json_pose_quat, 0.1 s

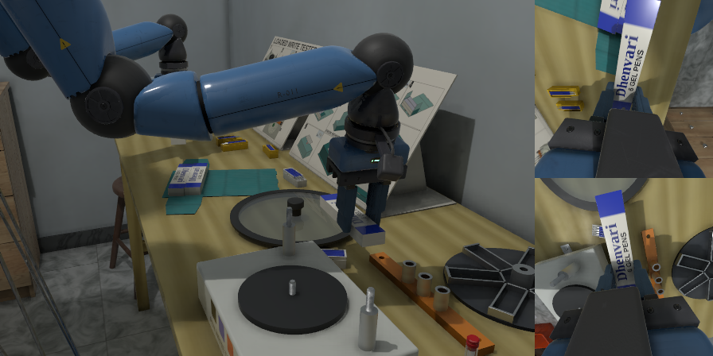R 490 -432 107, 7 15 -99, 93 -36 1, 33. L 537 233 101, -2 -3 -100, -89 45 0, 33. Base. Camera 14 -869 413, 55 76 -36, 81 -59 -1
{"right": {"position": [0.490, -0.432, 0.107], "rotation": [0.042, -0.821, -0.565, -0.070], "gripper": 0.033}, "left": {"position": [0.537, 0.233, 0.101], "rotation": [0.015, 0.525, -0.851, 0.008], "gripper": 0.033}, "base": [0.000, 0.000, 0.000]}

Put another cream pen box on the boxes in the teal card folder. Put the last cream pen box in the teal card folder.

{"right": {"position": [0.489, -0.375, 0.111], "rotation": [0.037, -0.826, -0.558, -0.065], "gripper": 0.010}, "left": {"position": [0.539, 0.177, 0.100], "rotation": [0.015, 0.490, -0.872, 0.009], "gripper": 0.010}}
